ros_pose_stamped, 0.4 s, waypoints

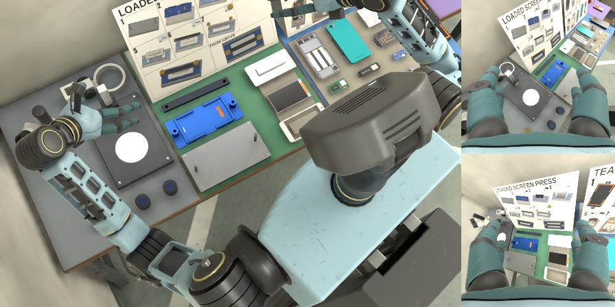R 445 -315 1188, 72 19 -67, -7 -94 -34, 112, tips 19 -66 131, 19 66 131, -19 66 131, -19 -66 131. L 547 147 1138, 27 -73 -63, -91 -41 8, 112, tips 19 66 131, 19 -66 131, -19 -66 131, -19 66 131. Base. Camera 25 280 2151, 24 -23 -94, -68 -73 1
right_pose: {position: {x: 0.4450, y: -0.3151, z: 1.1881}, orientation: {x: -0.908, y: 0.099, z: -0.380, w: 0.147}}
right_gripper: {position: 0.1117}
right_thumb: {thumb_x: 0.0186, thumb_y: -0.0658, thumb_z: 0.1312}
right_index: {index_x: 0.0186, index_y: 0.0657, index_z: 0.1312}
right_middle: {middle_x: -0.0186, middle_y: 0.0657, middle_z: 0.1312}
right_ring: {ring_x: -0.0186, ring_y: -0.0657, ring_z: 0.1312}
left_pose: {position: {x: 0.5469, y: 0.1467, z: 1.1382}, orientation: {x: 0.768, y: -0.476, z: 0.340, w: 0.262}}
left_gripper: {position: 0.1117}
left_thumb: {thumb_x: 0.0186, thumb_y: 0.0661, thumb_z: 0.1310}
left_index: {index_x: 0.0186, index_y: -0.0661, index_z: 0.1310}
left_middle: {middle_x: -0.0186, middle_y: -0.0661, middle_z: 0.1310}
left_ring: {ring_x: -0.0186, ring_y: 0.0662, ring_z: 0.1310}
base: {forward: 0.0000, left: 0.0000, turn_left: 0.000}

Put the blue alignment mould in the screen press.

right_pose: {position: {x: 0.4440, y: -0.3121, z: 1.1894}, orientation: {x: -0.908, y: 0.099, z: -0.380, w: 0.146}}
left_pose: {position: {x: 0.5464, y: 0.1498, z: 1.1385}, orientation: {x: 0.767, y: -0.475, z: 0.341, w: 0.263}}
base: {forward: 0.0072, left: -0.0174, turn_left: 0.021}
